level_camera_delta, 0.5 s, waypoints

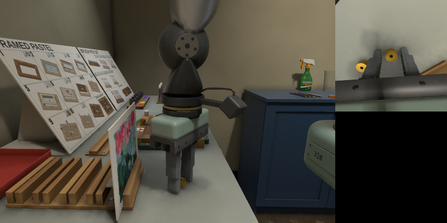R 24 205 342, 0 100 0, -58 0 -82, 32. Base. Camera 219, 0 23 97, 100 0 0

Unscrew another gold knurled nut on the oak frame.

R499463504500545500500
